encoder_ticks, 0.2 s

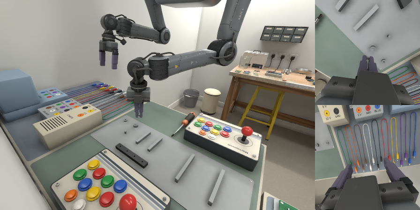R joints -31 -6 8 136 9 -95 -19, 276 -291 205, 17 0 -99, 0 -100 0, 94. L joints 3 1 -33 84 -32 -85 103, 356 13 53, 0 -1 -100, 63 -78 1, 8. Torso joints 635. Base. Camera 753 401 400, -71 -52 -48, -60 80 4
1693,1976,2143,3600,2146,965,1831,94,2079,2058,1678,3008,1689,1079,3218,8,635,0,0,2048

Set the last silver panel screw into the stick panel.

1693,1977,2143,3600,2145,965,1832,94,1980,2095,1750,3134,1653,1049,3186,0,635,0,0,2048
